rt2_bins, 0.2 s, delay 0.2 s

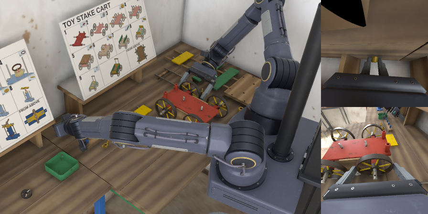R 411 -281 862, 18 82 -54, 98 -21 0, 110. L 780 137 817, 73 -37 -58, 45 89 0, 19. Base. Camera -80 1102 1967, 32 -70 -64, -89 -46 6

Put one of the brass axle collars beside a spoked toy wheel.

0 125 119 133 127 129 128 93 113 126 146 127 129 130 255 128 128 128
